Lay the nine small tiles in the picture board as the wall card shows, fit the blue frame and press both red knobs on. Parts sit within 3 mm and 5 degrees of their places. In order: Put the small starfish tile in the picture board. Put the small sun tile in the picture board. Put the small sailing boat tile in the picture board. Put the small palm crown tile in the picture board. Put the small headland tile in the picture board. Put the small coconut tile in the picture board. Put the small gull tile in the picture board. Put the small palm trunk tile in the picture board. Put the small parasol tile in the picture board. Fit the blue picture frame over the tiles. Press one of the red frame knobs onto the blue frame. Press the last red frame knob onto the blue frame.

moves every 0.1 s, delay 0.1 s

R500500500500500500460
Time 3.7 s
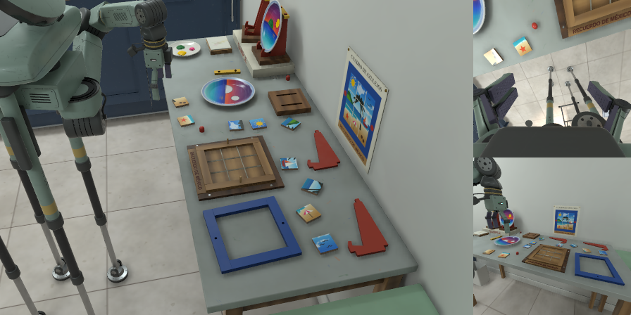C540 R437689559500600500493500400120e373661614

R501505503500499500460
R503513507500497500460
R507525514500493500460
R512536522500488500460e490516505
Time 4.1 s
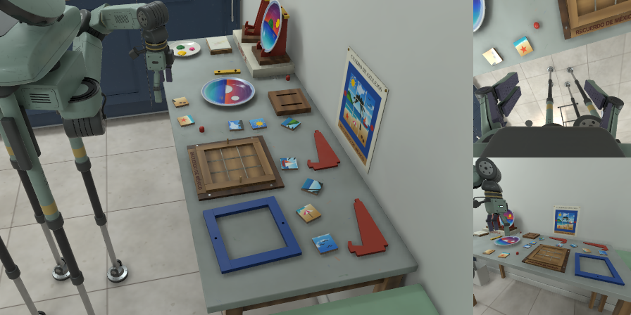C540 R440697564500600500501500400098e372665615

R515544528500486500460e488518505
R515546530500485499500e490520505
R515547531500484499500e492521505
R515542530501485500500
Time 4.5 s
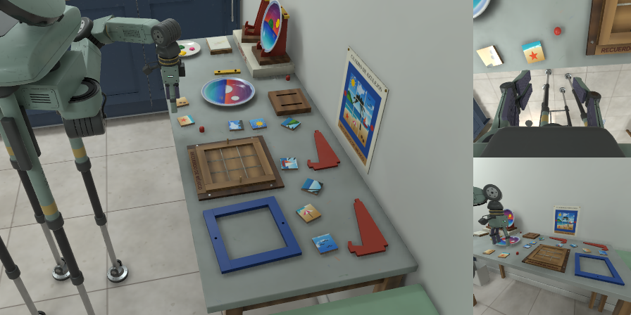C540 R446715575500600499521499402066e368673617

R513533526501487500500
R511522521501489499500
R508514516501492499500
R505509509501496499500
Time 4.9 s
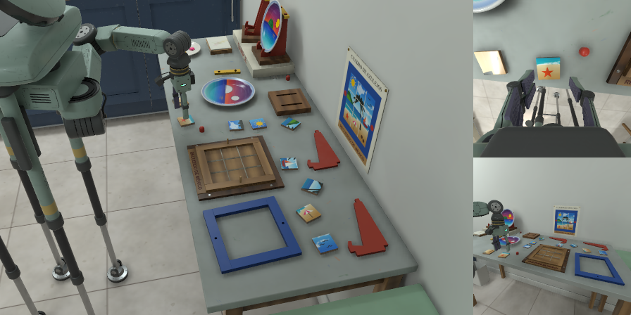C540 R451726585499600500537500407063e368678619

R502504504500498499500
hold
R500500500
hold
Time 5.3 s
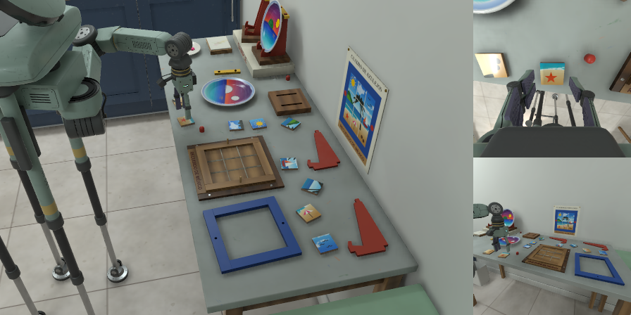C540 R451727586500600500538500408063e368679619

hold
R500505500
R500513500
R500516500
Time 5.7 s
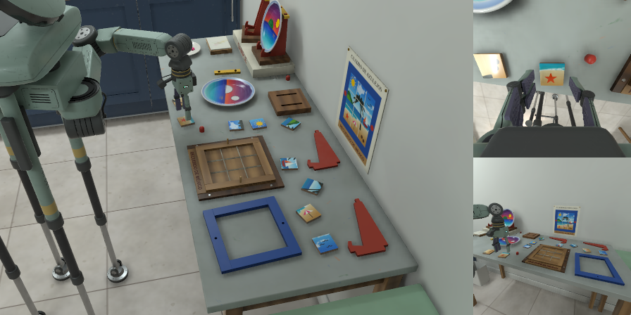C540 R451730586500600500538500408063e368680619

R500514500500501500500
R500511500
R500507500500500500479
R500504500
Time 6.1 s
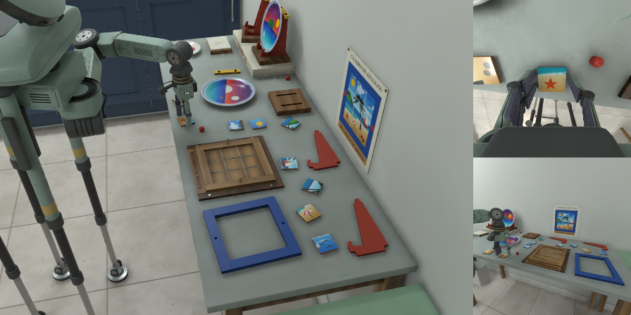C540 R451735586500600500538500407063e368683620

R501501500
hold
hold
R500500500
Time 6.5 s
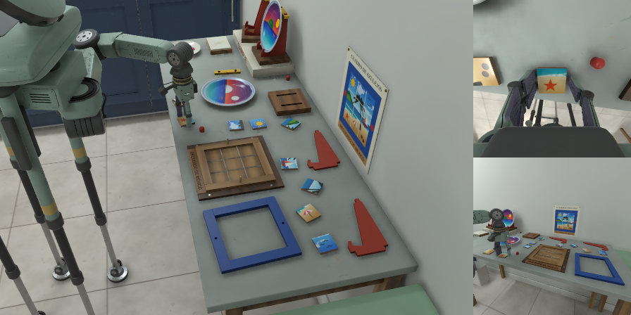C540 R451735586500600500538500407052e368683620

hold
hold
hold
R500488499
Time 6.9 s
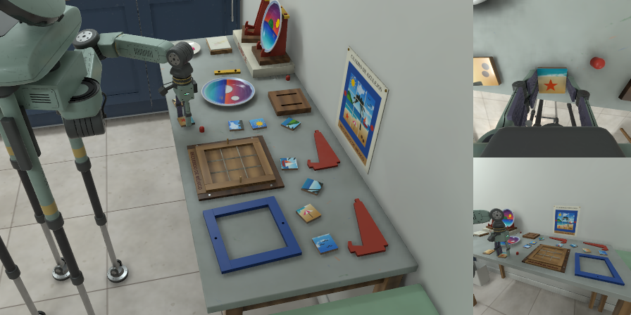C540 R451735586500600500538500407051e368683620

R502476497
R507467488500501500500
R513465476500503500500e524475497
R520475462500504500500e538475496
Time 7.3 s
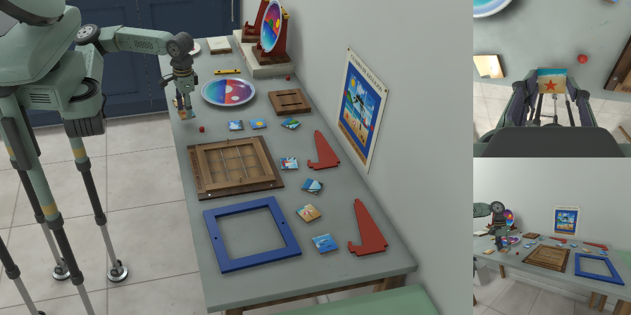C540 R454722580500600500536500407052e373675619

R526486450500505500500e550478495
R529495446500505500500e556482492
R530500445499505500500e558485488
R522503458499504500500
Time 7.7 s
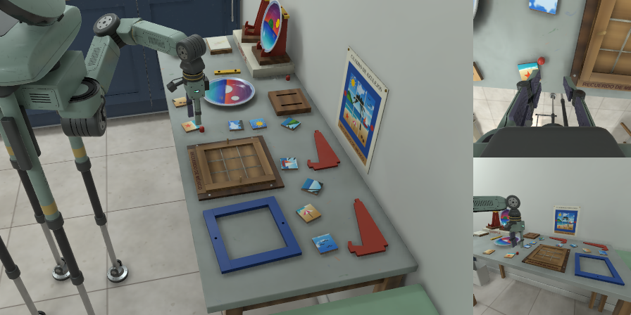C540 R466718558500600500529500404042e397666615

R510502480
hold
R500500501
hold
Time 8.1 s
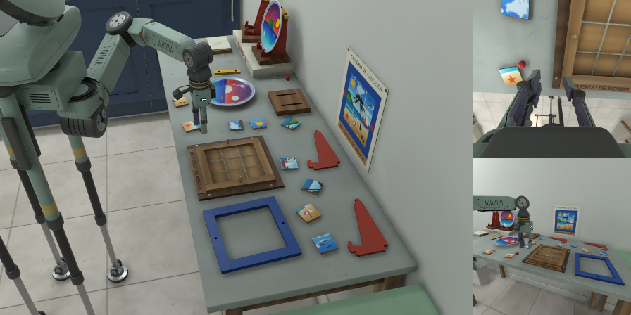C540 R469719552500600500527500404042e402665613

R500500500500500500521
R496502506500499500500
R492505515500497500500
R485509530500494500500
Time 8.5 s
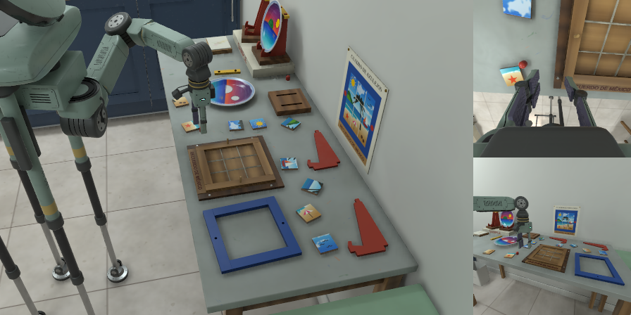C540 R467720555500600500529500404053e399666614

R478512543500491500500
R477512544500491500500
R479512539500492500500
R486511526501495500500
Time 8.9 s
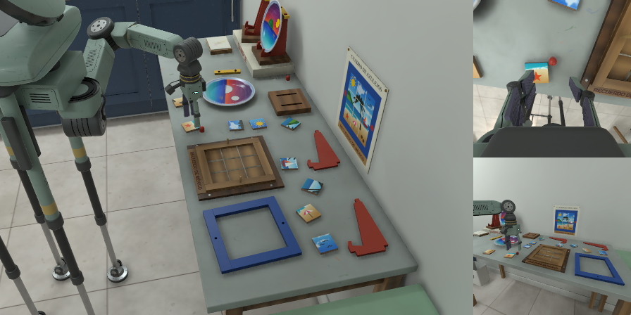C540 R458725573500600499541499409063e380673619

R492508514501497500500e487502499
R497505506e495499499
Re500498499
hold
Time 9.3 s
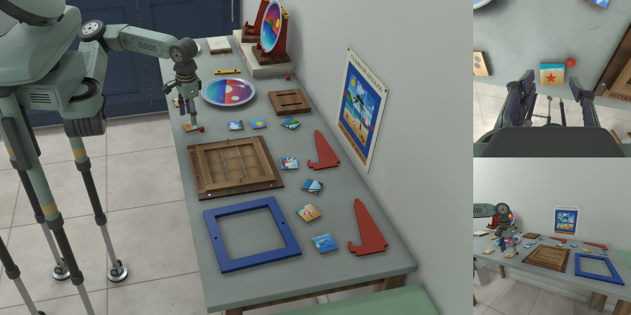C540 R456727577500600500544500410063e376674619

hold
R500507499
R500515499
R500516499500501501500
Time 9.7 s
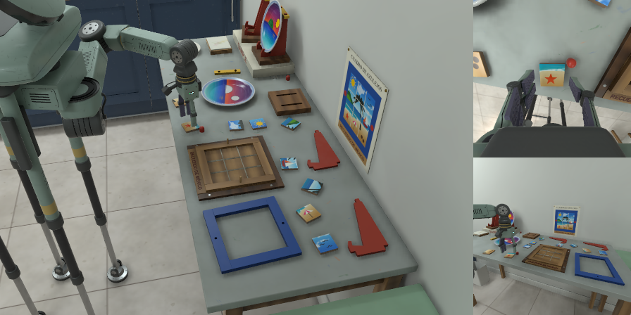C540 R456731577500600500544500410063e376675619

R500513500
R500509500500500500500
R500505500500500499479
R500502500
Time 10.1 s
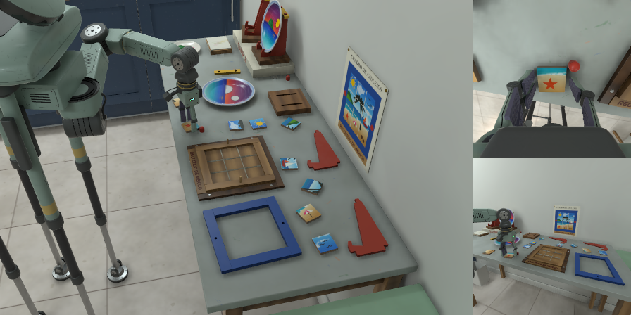C540 R456735577500600500543500410062e376677619

R501501501
hold
hold
hold
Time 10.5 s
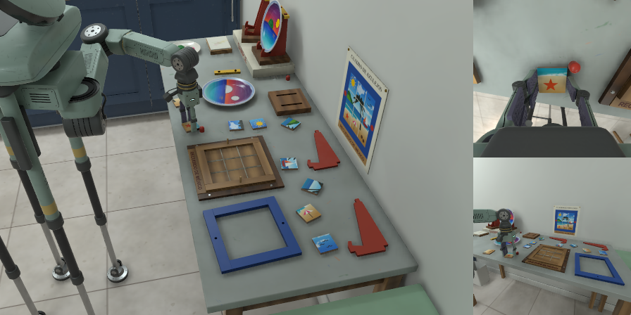C540 R456735577500600500543500410051e376678619

R500488499
R501476497
R505467490500501501500
R511465480500503501500
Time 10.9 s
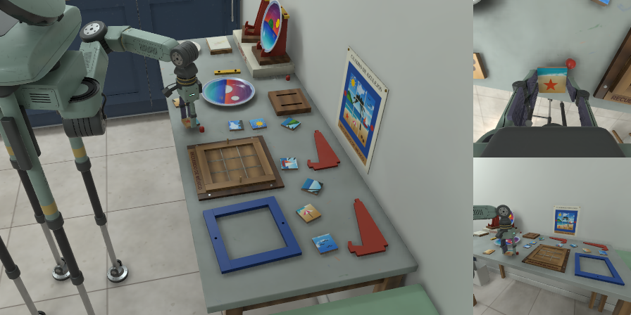C540 R457726575500600500542500409051e378673618

R517475468500505500500
R522488459500507500500e541484493
R524496455500507500500e547485489
R524499453499507500500e548488487
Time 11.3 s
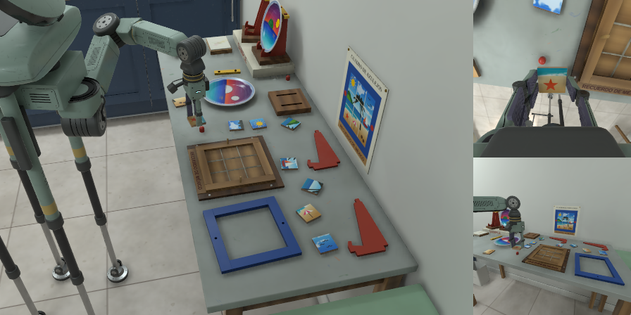C540 R467719556499600501533501405051e396665615

R523504455499507499500e550503489
R523509456499507499500e553515489
R520516462500506499500e546514488
R515519472500504499500e532509489
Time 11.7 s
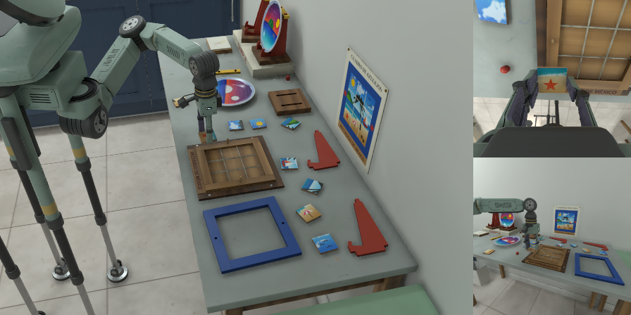C540 R476724538500600501523501403051e418668609

R509516482e519506493
R505512491499501500500e510504496
R502506497
R500502499500501500500
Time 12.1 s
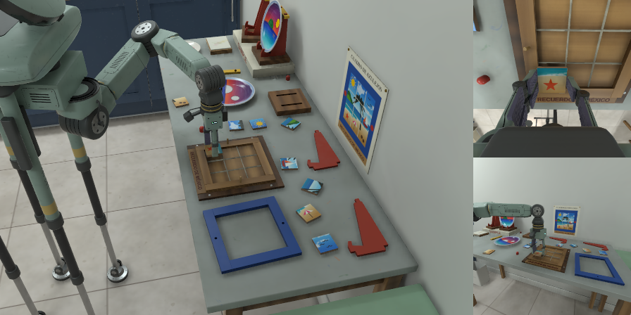C540 R478728534500600500522500402051e424670607

hold
hold
R500502501
R500505501
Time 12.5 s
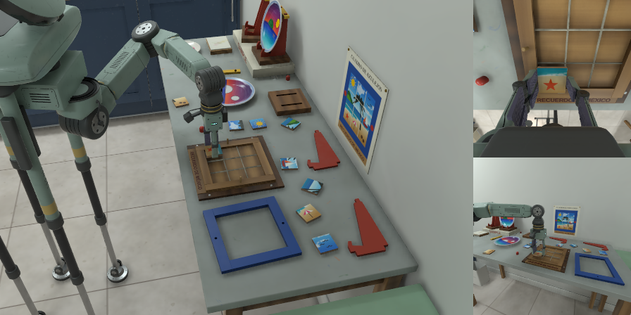C540 R478729534500600500521500402051e424670607

R500507501
R500506500
R500504500
R500502500500500500512
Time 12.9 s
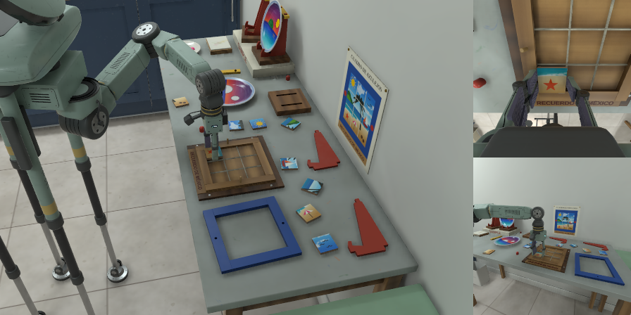C540 R478731535500600500521500402051e424671607

hold
hold
hold
hold
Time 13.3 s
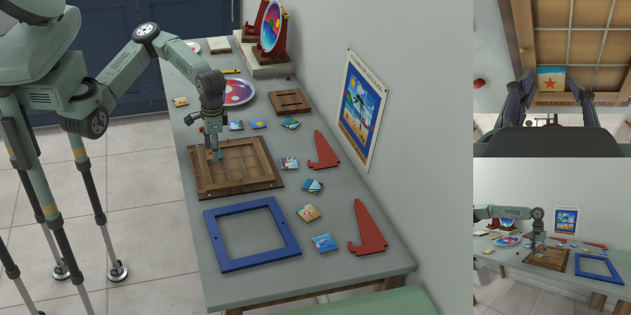C540 R478731535500600500521500402063e424671607

hold
R500493501
R502485502
R508479509
R514478518500499500500
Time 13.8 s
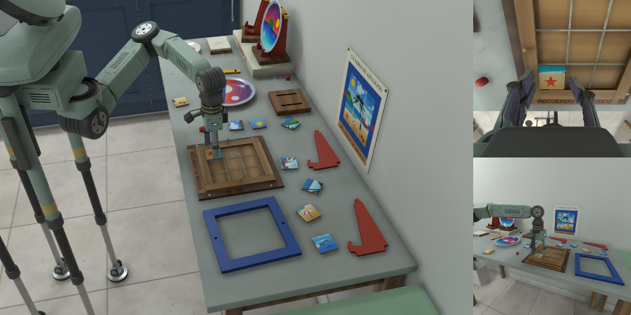C540 R479727535500600500521500402063e423669607

R523482528
R529490535500499500500
R533495540
R533497541500499499500
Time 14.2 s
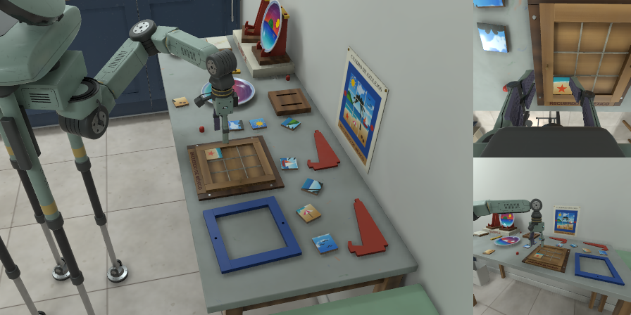C540 R490720549499600500523500403063e422670608

R532499540
R533502540501499499500
R533506539501499500500
R532510539501499500500
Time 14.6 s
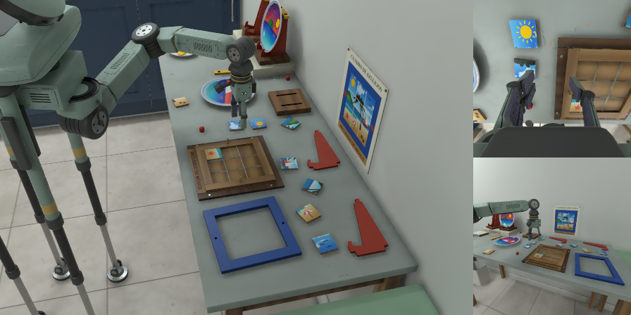C540 R506720568499600499524499403063e426674607

R527513533501499499500
R521515526501499499500
R514513516
R508509508
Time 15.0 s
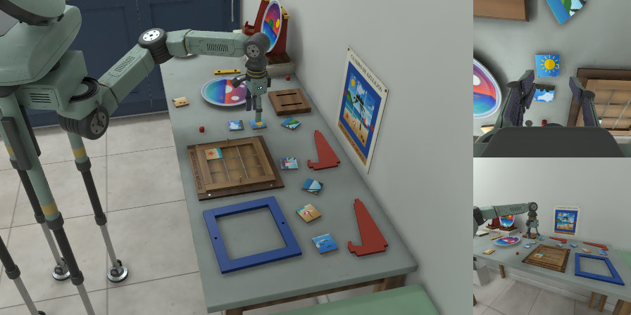C540 R515726580499600500525500403063e430677606

R503504503
R501502500
hold
hold
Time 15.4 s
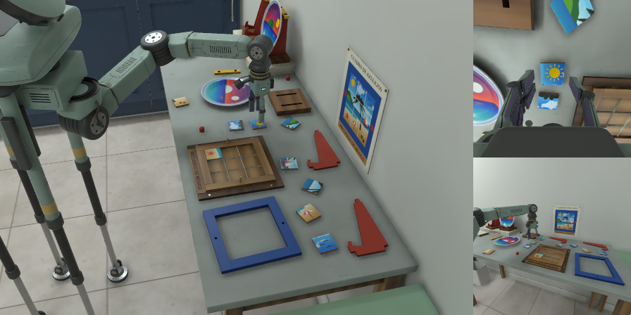C540 R516727581500600500525500403063e430678605

R500507500
R500515500
R500517500
R500513500
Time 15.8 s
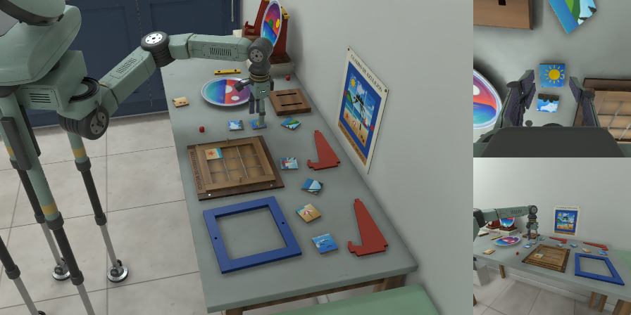C540 R516731580500600500525500403063e430680606

R500509500
R500505499500499500479
R500503499
R499501500
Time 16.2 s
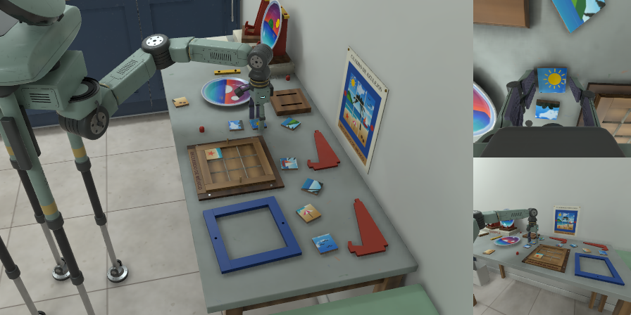C540 R516735580500600500526500403061e430682606

R499500500
hold
hold
hold
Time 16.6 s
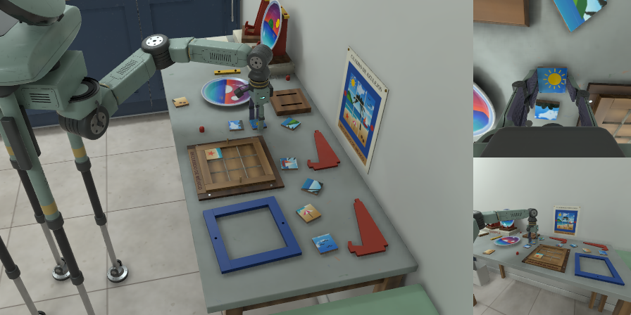C540 R516735580500600500526500403051e430682607

hold
R500488500
R500476498500499500500
R498467493500493500500
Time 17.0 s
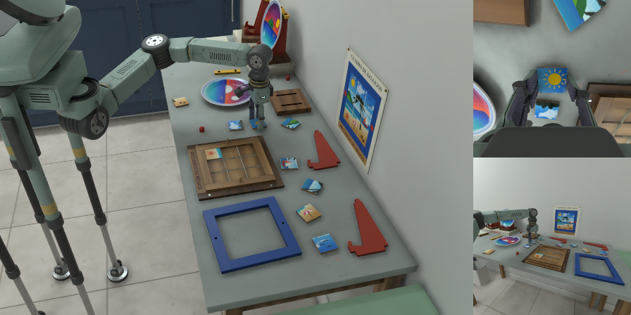C540 R516730580500600500527500404051e430679606

R496467487500486500500
R494477480500478500500
R493489474500471500500
R493496471500468500500e501486494
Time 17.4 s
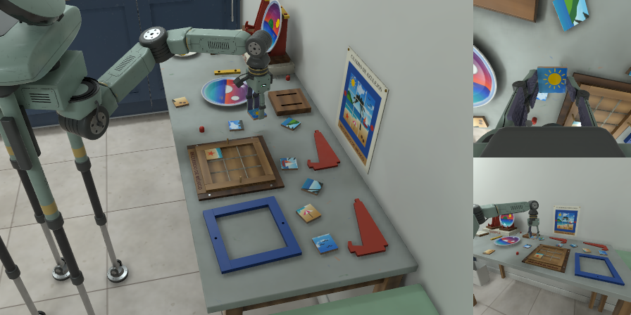C540 R514720573500600501550500414051e430672604

R493497471499468500500
R492498472499468500500
R492499471499467500500
R492501470500468500500
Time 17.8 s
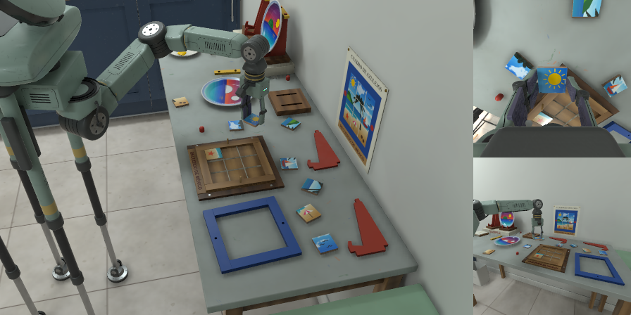C540 R510719561500600500585500448051e430667601

R493502471500468501500e506497494
R493505471499468501500e508504496
R493509473499469500500e507503496
R494513477500474500500
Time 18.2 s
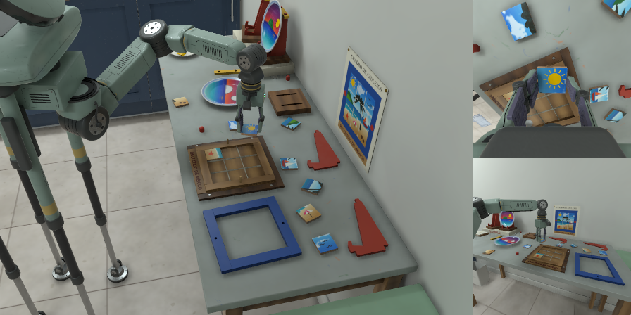C540 R507721548500600500600500494051e433666599

R495516482500480500500
R497515488500486500500
R498511494500493500500
R499506498
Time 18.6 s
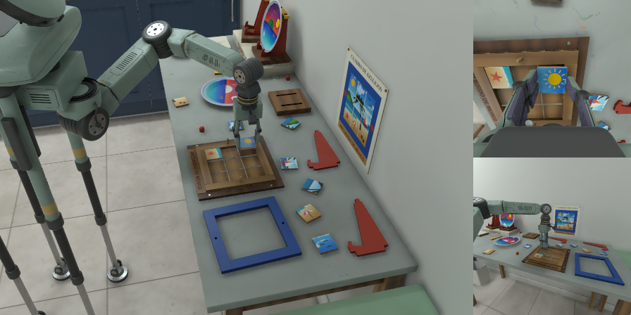C540 R505727541500600501598500520051e435666597

hold
hold
hold
R500502500
R500505500
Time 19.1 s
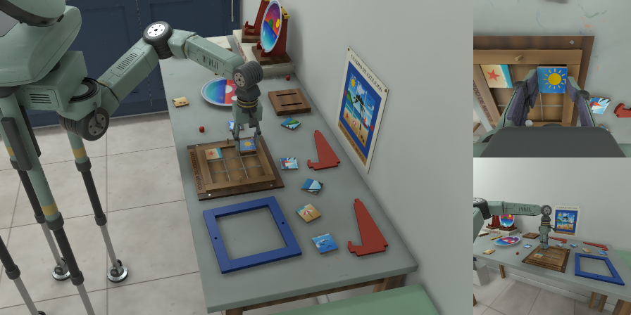C540 R505728540500600500598500521051e435667597

R500506500
R500506500
R500504500
R500502500500500500512
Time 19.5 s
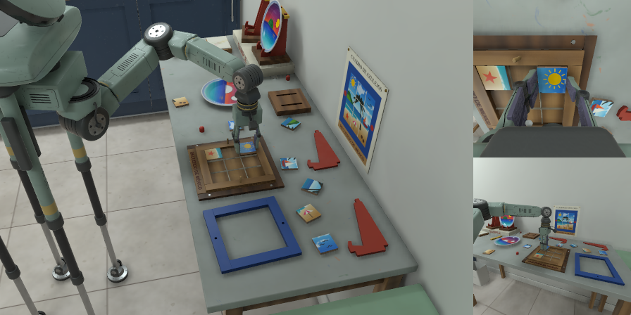C540 R505731540500600500598500521051e436668598

hold
hold
hold
hold
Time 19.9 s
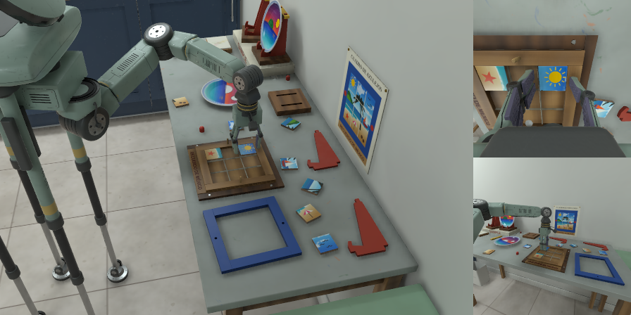C540 R505731540500600500598500521063e436668598

hold
R501493500
R503485499
R510479496500501500500
R520478493500503500500
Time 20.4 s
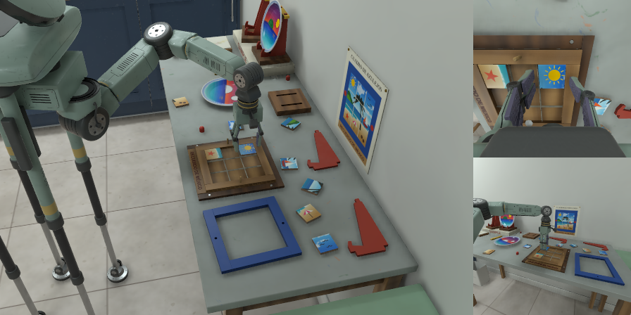C540 R507725540500600500598500521063e437666596

R534484488500505500500
R543492485500507500500
R546501484500507499500
R545506484500507499500
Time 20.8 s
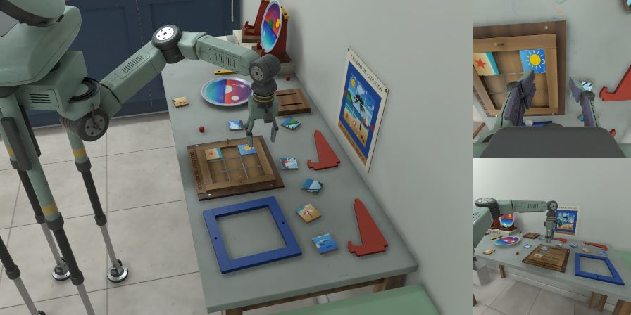C540 R524721534499600500599501512063e449668584

R539511486500506499500
R530514489501504499500
R520512493500503499500
R511510496500502499500
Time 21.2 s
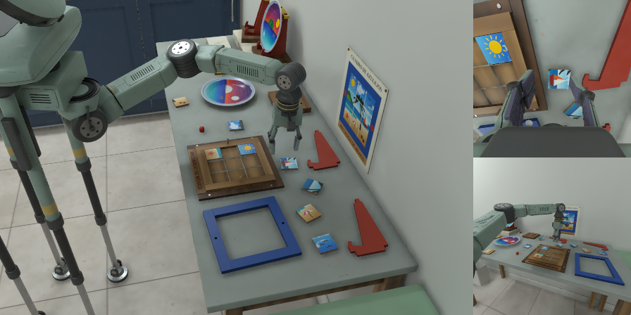C540 R537725529499600500600501505063e459673572

hold
hold
R500500500
hold
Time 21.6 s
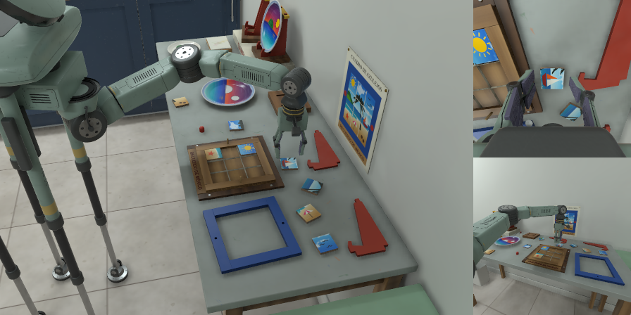C540 R539727528500600500600500504063e459674571

R500502500
R500508501
R500514501
R500516500
